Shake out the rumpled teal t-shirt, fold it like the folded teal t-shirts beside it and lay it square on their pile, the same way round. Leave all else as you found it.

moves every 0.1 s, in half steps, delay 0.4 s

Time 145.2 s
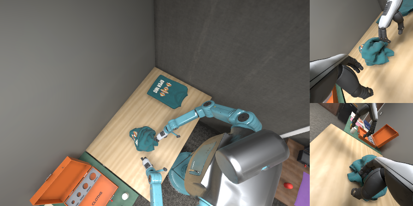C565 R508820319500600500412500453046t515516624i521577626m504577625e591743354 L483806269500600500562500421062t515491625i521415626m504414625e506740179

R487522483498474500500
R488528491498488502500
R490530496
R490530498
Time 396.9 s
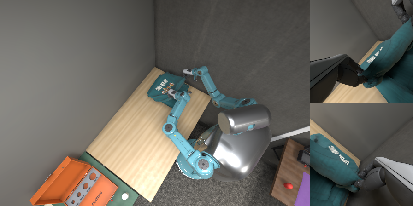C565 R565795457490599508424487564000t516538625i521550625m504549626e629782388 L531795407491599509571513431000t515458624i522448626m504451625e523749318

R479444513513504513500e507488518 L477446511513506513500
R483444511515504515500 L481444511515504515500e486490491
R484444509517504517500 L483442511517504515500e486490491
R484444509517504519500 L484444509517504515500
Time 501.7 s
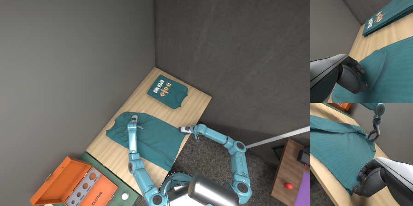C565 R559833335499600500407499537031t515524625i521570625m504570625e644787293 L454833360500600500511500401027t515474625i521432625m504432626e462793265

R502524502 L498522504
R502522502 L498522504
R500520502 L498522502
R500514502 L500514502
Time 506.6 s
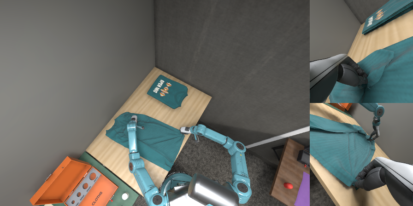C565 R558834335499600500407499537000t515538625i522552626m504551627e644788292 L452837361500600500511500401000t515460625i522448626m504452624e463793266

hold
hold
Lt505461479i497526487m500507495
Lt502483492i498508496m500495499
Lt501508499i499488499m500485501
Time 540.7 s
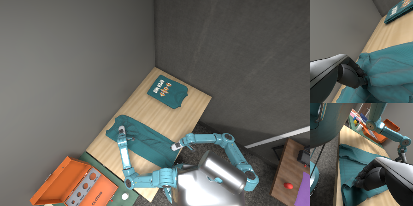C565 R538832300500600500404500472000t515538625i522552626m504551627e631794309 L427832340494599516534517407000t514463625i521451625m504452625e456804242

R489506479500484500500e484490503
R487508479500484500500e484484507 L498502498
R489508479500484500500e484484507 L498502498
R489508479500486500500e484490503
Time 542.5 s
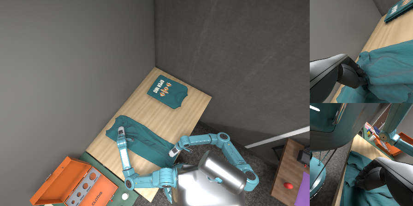C565 R533837290500600500416500446000t516538625i522552626m504550626e623791309 L426834339494599516534517407000t514463625i521451625m504452625e456804241

R507466514e507476512 L511462519502502500500
R511470519e511466517 L513464525
R513470523e515462519 L517466531502504500500
R513470523e513470515 L516468533
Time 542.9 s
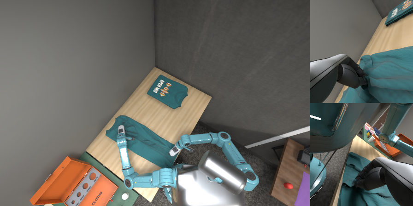C565 R534832292500600500416500445000t516538625i522552626m504550626e623789310 L427828341494598517533518407000t514463625i521451625m504452625e455803242

R515472525 L516470533502504500500
R517478527 L518472535504504500500
R519480529 L522476539504504500500
R519480529 L522478541504504502500
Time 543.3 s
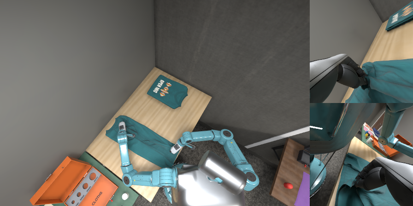C565 R536825296500600500416500445000t516538625i522552626m504550626e625783314 L430821347494598518531519407000t514463625i521451625m504452625e453800247

R519482531 L522482543504504502500
R518486533 L524486545504504500500
R520492533 L526490545504506500500
R520492533 L526492545
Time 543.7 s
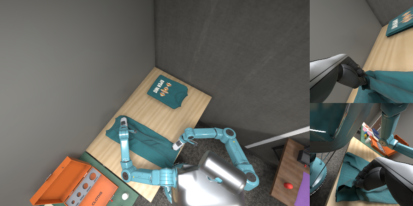C565 R540820302500600500416500445000t516538625i522552626m504550626e629780315 L434815355494598520528521406000t514463625i521451625m504452625e451797253

R520494533 L526494547502504500500
R520500535 L526500547504506500500
R520504535 L524504547504506500500
R520506533 L524506545504506502500
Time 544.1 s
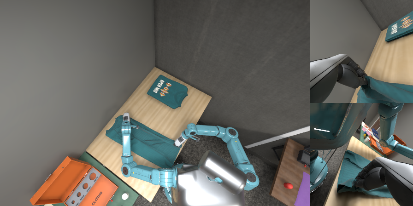C565 R544818308500600500416500445000t516538625i522552626m504550626e632778316 L439812364494597523525523406000t514463625i521451625m504452625e451795261

R521508531 L526508545504504500500
R521512531 L524514543504504500500
R519514531 L522518541504504500500
R519516529 L522520541504504500500
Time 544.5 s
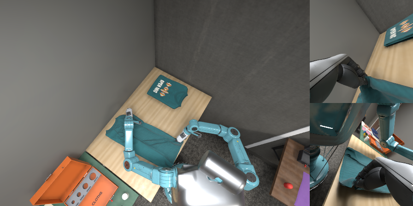C565 R548818316500600500416500445000t516538625i522552626m504550626e635778316 L444812375495597525521525406000t514463625i521451625m504452625e453795270

R517518529 L520522539504504502500
R515522527e506502498 L518526533502504502500
R515526523e506504498 L517530531502504500500
R515528521e504508496 L517532531
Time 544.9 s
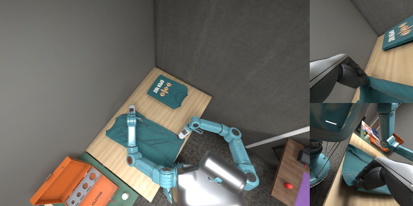C565 R553821323500600500416500445000t516538625i522552626m504550626e638779316 L450816385495596528518528406000t514463625i521451625m504452625e459797280

R513530519e502510496 L515534527502502500500
R509530516 L513534523504502500500
R507532512 L509538516502502500500
R507534512 L509538516502502500500
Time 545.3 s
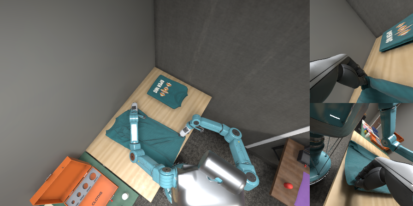C565 R556825328500600500416500445000t516538625i522552626m504550626e638779315 L453821391496596529515529406000t514463625i521451625m504452625e463798284

R506528510 L507530514
L504516506
R500502500 L500504500
hold
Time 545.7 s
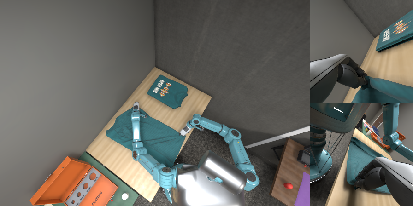C565 R558832331500600500416500445000t516538625i522552626m504550626e638782315 L456829396496595530514530406000t514463625i521452625m504452625e467800287

hold
hold
hold
hold
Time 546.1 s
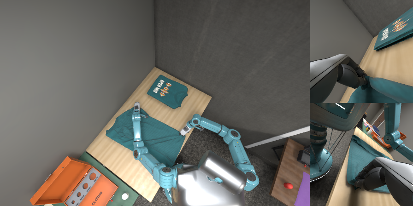C565 R558835332500600500416500445000t516538625i522552626m504550626e638784314 L457832397496595531514531406000t514463625i521452625m504452625e469801289

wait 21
R498502504 L501502514
R496504508 L503504528
R494504510 L502506534
R494502508 L503504530
R494496502 L497492512
R494490496500498500500 L494480492
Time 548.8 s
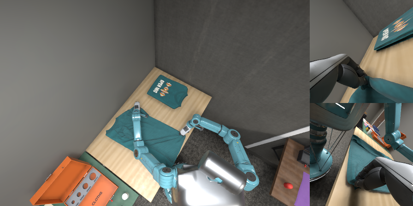C565 R558835333500600500416500445000t516538625i522552626m504549626e638784314 L457832399496595531514531406000t514463625i521452625m504452625e470800290

R494488494500496500500 L491474482
R496488494 L491472482
R496488494500498500500 L491474482
R496488492500496500500 L491474482
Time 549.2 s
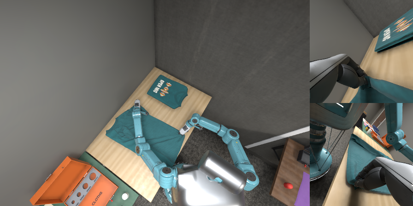C565 R557834334500600500417500445000t516538625i522552626m504549626e635783314 L456831403496595531514531406000t514463625i521452625m504452625e472798294

R493488488500496500500 L487476475498500500500
R491490486500496500500 L485478469498498500500
R491492484500496500500 L484480465496498500500
R491494484500494500500 L484482465496498500500
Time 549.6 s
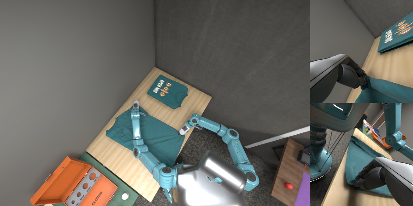C565 R556832332500600500418500443000t516538625i522552626m504549626e635783314 L455826400496595531514531406000t514463625i521452625m504452625e469798292

R489494483500494500500 L484480465496496500500
R489492483 L486482465
R491494484500496500500 L485486467498496500500
R491498486 L485494467498496500500
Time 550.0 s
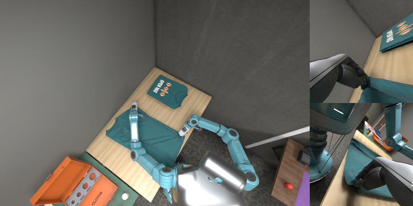C565 R554830329500600500419500441000t516538625i522552626m504549626e634782315 L452821393495596529515529405000t514463625i521452625m504452625e464798287

R491500486498498500500 L485498467496496498500
R491500486498498500500 L483498469
R491498486500496500500 L483496469498498500500
R491498486 L485496469498496500500
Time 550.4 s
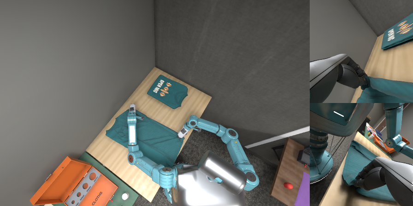C565 R551829325500600500422500438000t516538625i522552626m504549626e633782315 L448818385495596527518527406000t514463625i521452625m504452625e459797279

R491498484500498500500 L487498469496496500500
R491500484500498500500 L485498469496496500500
R491500486 L484502467
R491502486500496500500e494496502 L484504467498496498500
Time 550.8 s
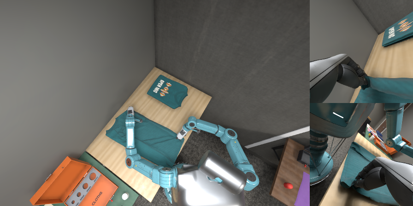C565 R550829323500600500423500437000t516538625i522552626m504549626e632782315 L445817378495597525520526405000t514463625i521452625m504452625e456797275

R491502486 L485504469498496498500
R491502486500496500500 L485506469496496500500
R491502486500496500500 L485506469496496500500
R491502486500496500500 L483506469
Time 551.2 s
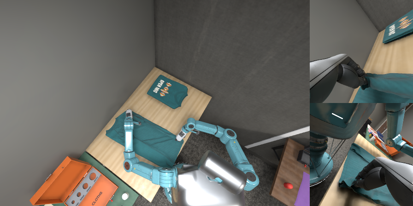C565 R547829319500600500424500435000t516538625i522552626m504549626e630782315 L442818371495597523523524406000t514463625i521452625m504452625e453796267

R491502484500496500500 L485506469498498500500
R493504484500496500500 L485506469496496500500
R491504484500496500500e494498500 L484510467
R489506483500496500500e492492502 L484514465498496500500
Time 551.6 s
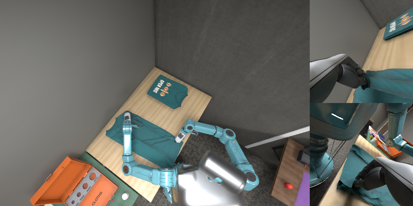C565 R546829316500600500426500433000t516538625i522552626m504549626e629782315 L439819365495598521525522406000t514463625i521452625m504452625e452796263

R489508481500496500500e492490502 L484516465496496498500
R489508481500496500500e492494500 L484516465496496498500
R489508481500494502500e490498500 L482516465
R489508481 L484516467498498500500
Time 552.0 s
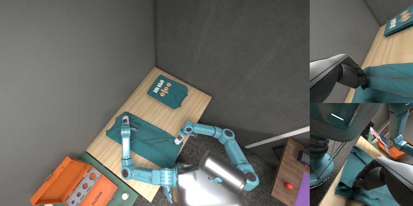C565 R543830312500600500428500431000t516538625i522552626m504549626e627782314 L435821357494598519528520406000t514463625i521452625m504452625e450796255

R491508484500496500500 L485518469498496500500
R493510484 L487520473498496500500
R493512486500496500500 L487520475
R491512486 L489522475500496500500
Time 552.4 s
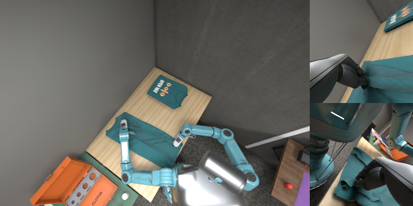C565 R541832309500600500430500429000t516538625i522552626m504549626e625781314 L432824350495598517530518406000t514463625i521452625m504452625e451797250

R491512486498496500500 L489522475
R493510486 L489520477500496500500
R496506490500498500500 L493514486
R498502496
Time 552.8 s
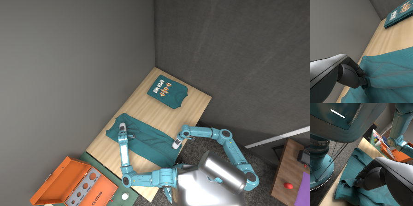C565 R540834305500600500432500427000t516538625i522552626m504549626e624782314 L429828344495598516532517407000t514463625i521452625m504452625e452799245

hold
hold
hold
R498504498 L494502494
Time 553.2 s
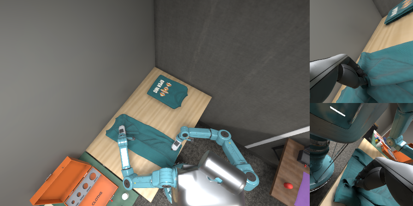C565 R538836303500600500433500426000t516538625i522552626m504549626e622784313 L427832340494598516534517408000t514463625i521452625m504452625e454801241

R498508496 L489506487
R498508496 L485510483
R498508496 L487508483
L490504490
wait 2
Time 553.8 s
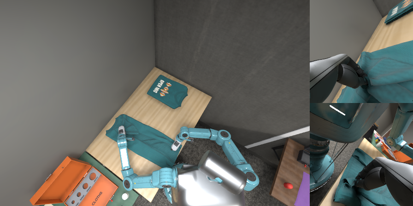C565 R538836303500600500433500426000t516538625i522552626m504549626e622784313 L426832339494598517534517408000t514463625i521452625m504452625e454801240

hold
hold
Rt504540478i497475486m501488492 Lt506460479i496524487m501512493
Rt502520490i499493495m500501497 Lt503480491i499505496m500498497
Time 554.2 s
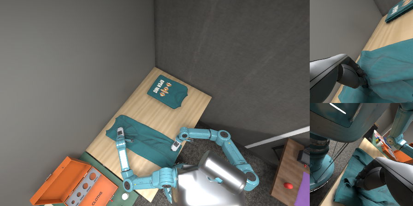C565 R538837302500600500433500426000t516538625i522552626m504549626e621785312 L424833337494598516534517408000t514463625i521452625m504452625e454801238

Rt500494498i500512499m500518500 Lt501505498i500485500m500487499
Rt499483500i500520501m500521501 Lt501515499i500478500m500482500
Rt499480501i499519500m500519501 Lt501519500i499478500m500480501
Rt499486501i499510500m500509500 Lt500513501i499487500m500487501
Rt500495500i500502499m500502499 Lt500504500i500497500m500494500
Rt500500499i500499500m500499500 Lm500499500
Rt500501500 Lt500499500
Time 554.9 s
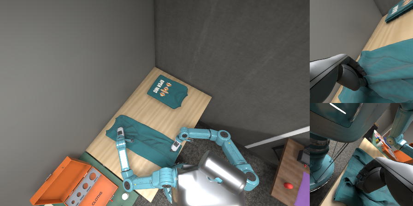C565 R538837302500600500433500426013t516535624i522562625m504564625e621785312 L424833337494598516534517408010t515466623i522440625m504441624e454801238

Ri500499500
hold
Lt501493500i499503500m500502500
Lt501488498i499507499m500503499
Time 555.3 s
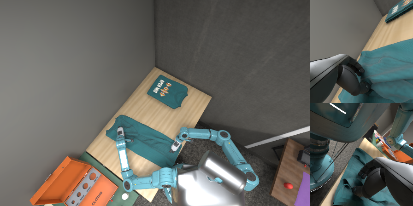C565 R538837302500600500433500426034t515522624i521572625m504572625e621785312 L424833337494598516534517408034t515478624i521429625m504429625e454801238

Lt501486497i499509498m500504499
Lt500493498i500505499m500504499
Lt499500500i500501500m500502500
Lt499504502i501498501m500501501
R500484500 L500484500t500505502
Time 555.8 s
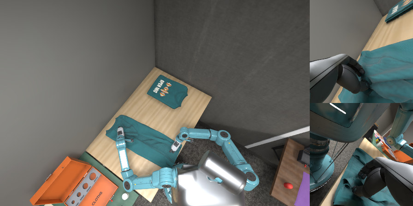C565 R538837302500600500433500426033t515523624i521571625m504571625e621785312 L424833337494598516534517408019t516467623i520435624m504431624e454801238

R500458500 L500458500
R500438500 L500440500m500501500
R500434500 L500436500t500506501i500496501m500497501
R508448504500508500500 L512446497498498500500t499508501i500494501m500495501
R519466513500522500500e535478512 L531464489496496498500m500496500
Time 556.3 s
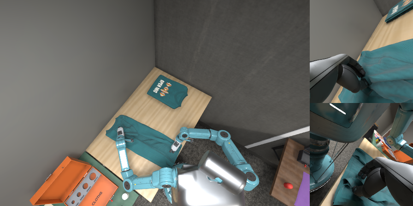C565 R538836302500600500433500426033t515523624i521571625m504571625e621784313 L424832337494598516534517408019t515468623i521435624m504433625e454801238

R529478519500530500500e550482510 L543476484494494498500
R531484519498532500500e552488508 L545478484494492498500
R531484519498532500500 L543478484494492498500
R531482519500532500500 L545480484494492498500
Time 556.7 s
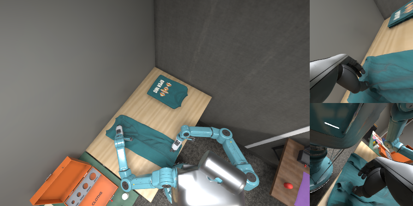C565 R538824302500600500432500427033t515523624i521571625m504571625e623779315 L425820337494599516534517408027t515474624i521432625m504431626e451797239

R529482517500532500500 L545478484494492498500e494490498
R529484517500532500500 L545478484494494496500
R531484519500532500500 L545478484494494496500
R531482519500532500500 L545478484494492498500
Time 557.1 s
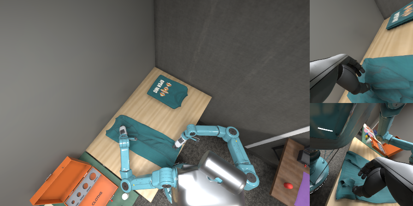C565 R545819307500600500415500447033t515523624i521571625m504571625e637775317 L436814333495599511540512409033t515477625i521429626m504430625e451797238

R531482519500532500500 L545478484494492498500
R529482519500532500500 L545478484494492496500
R529482519500532500500 L545478484494494496500
R531484519500532498500 L545478484494494498500
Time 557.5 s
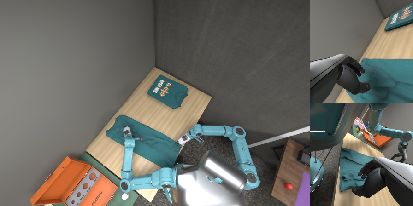C565 R551816310500600500406500466033t515523624i521571625m504571625e644773317 L444810330497600508545508411033t515477625i521429626m504429625e450795238

R531484519500532498500 L545480484494492498500
R531482519500532500500 L545478486494492496500
R521486513500522500500 L533484489
R510494506500510500500 L516492495498498498500
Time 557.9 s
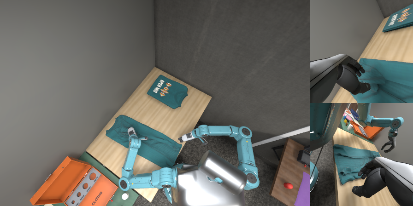C565 R558812315500600500401500490033t515523624i521571625m504571625e653770316 L454805326498600504550504413033t515477625i521429626m504429625e448793241

hold
hold
R502502500500502500500 L502502502500502500500
R510504508500512500500 L515506519500508500500
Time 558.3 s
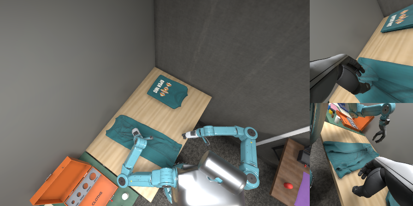C565 R564808318500600500401500511033t515523624i521571625m504571625e659768314 L463801323500600500554500416033t515477625i521429626m504429625e446789246

R517508517500524500500e516496495 L530512537500516500500
R521508521500530500500 L540516546500520500500e483458529
R523508521500532500500 L542516546500520500500e483452531
R523508519500532500500 L540514546502520500500
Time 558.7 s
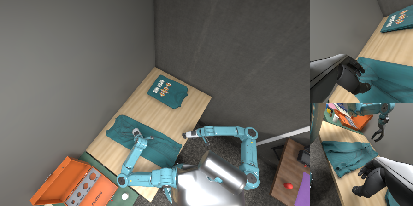C565 R564808319500600500401500513033t515523624i521571625m504571625e660768314 L464801323500600500554500416033t515477625i521429626m504429625e446788246

R521508519500530500500 L540514548502520500500
R521508521500530500500 L540516548500518498500e498474544
R523508523500532500500 L538516548500518498500
R521508521500532500500 L542516548502520498500
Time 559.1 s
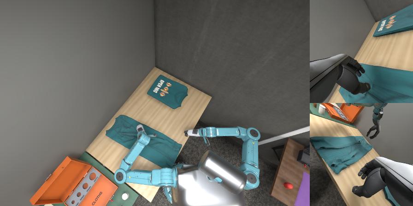C565 R568810323500600500406500533033t515523624i521571625m504571625e664767312 L471804332500600499543499410033t515477625i521429626m504429625e442780252

R521506519500530500500 L542514548502520500500
R521508521500530498500 L542514546500520500500
R523508521500530498500 L544514542500520500500
R529508517500528500500 L557514521502518500500
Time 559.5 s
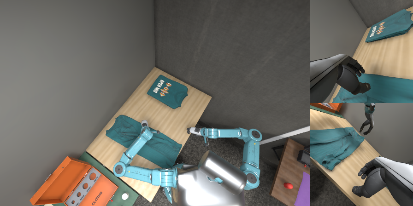C565 R573812327500600500416500554033t515523624i521571625m504571625e667769311 L479807342500600499530499405033t515477625i521429626m504429625e442776262

R535506514502524500500 L572512499502516500500
R538506510500522500500 L583510488500514500500
R536506510500522500500 L583510486500514500500
R535508512500522500500 L583510486500516500500
